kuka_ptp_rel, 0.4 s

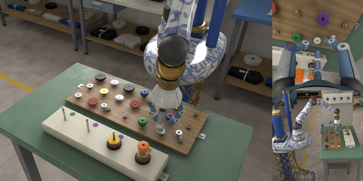R joints -32 37 -16 90 11 55 -59, 539 179 942, 0 -1 -100, 31 95 -1, 35, tips 0 -26 147, 22 13 147, -22 13 147. Torso joints 541. Base. Camera 1065 374 1498, -69 -38 -62, -50 87 2

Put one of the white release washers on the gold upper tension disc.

PTP_REL {A1 0.42, A2 1.49, A3 0.53, A4 0.81, A5 0.35, A6 -2.32, A7 -0.32}
GRIP(33.4)
SET_thumb({thumb_x 0.0, thumb_y 1.5, thumb_z 0.0})
SET_index({index_x -1.4, index_y -0.4, index_z 0.0})
SET_middle({middle_x 1.0, middle_y -0.5, middle_z 0.0})
